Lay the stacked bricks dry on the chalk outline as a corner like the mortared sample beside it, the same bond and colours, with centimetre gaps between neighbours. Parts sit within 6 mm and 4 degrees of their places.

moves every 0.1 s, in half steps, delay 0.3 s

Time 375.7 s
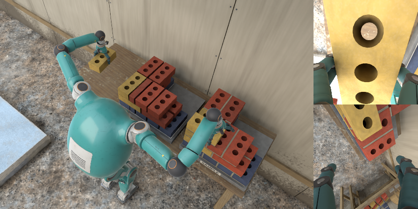C554 R596814423536593504583467545126t500425646i512574647m488574647e532789367 L406862617494600503587507451096t500560646i512447647m488447647e353798567

L547470426498462501500e513488504
L550478427499462498500e517490507
L550484427499462498500e523492510
L552486431500462500500e530492514
L555486431500462500500e538492517
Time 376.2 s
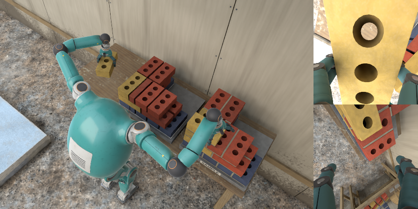C554 R597814423536593504583467545126t500425646i512574647m488574647e532789367 L418853597493600501598507484096t500560646i512447647m488447647e354796566

L557486432497462499500e543494518
L557486435499462498500e548494518
L559486436500462500500e552490518
L560486438500462500500e560486516
L564488440500462500500e565490516
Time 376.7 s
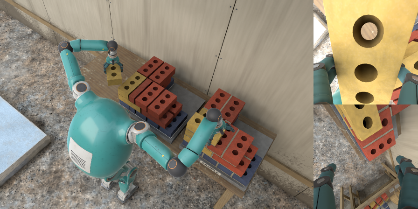C554 R597814423535593504583467545126t500425646i512574647m488574647e532790367 L432853578493600499598507520096t500560646i512447647m488447647e362794570

L565486442499462498500e567490513
L565486442499462498500e570488509
L567484443500462500500e575486506
L566490448500464500500e573488503
L564494454501466497500e569490498
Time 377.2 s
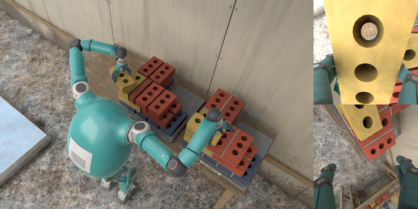C554 R597814423535593504583467545126t500425646i512574647m488574647e532790367 L449853562494600497585507553096t500560646i512447647m488447647e379793575

L549496464501474497500e556494496
L529496478500484500500e532494497
L512492492e513496498
L503488496499498498500e504498498
Le496492497
